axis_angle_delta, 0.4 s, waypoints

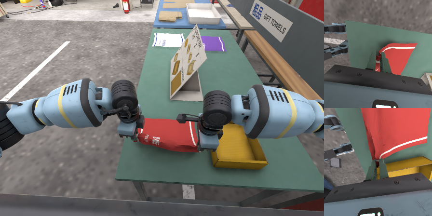R 401 -124 907, 1 0 -100, 100 -2 1, 9. L 433 124 906, 0 0 -100, 100 -9 0, 12. Base. Camera 144 4 1395, 66 3 -75, 5 -100 0

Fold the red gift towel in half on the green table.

right position: -1.1 -0.1 1.6; rotation: -0.12 0.98 0.13 0.2; gripper: 0.6
left position: -0.9 0.1 1.6; rotation: -0.10 0.72 0.69 0.6; gripper: 0.6
base: 0.0 0.0 0.0
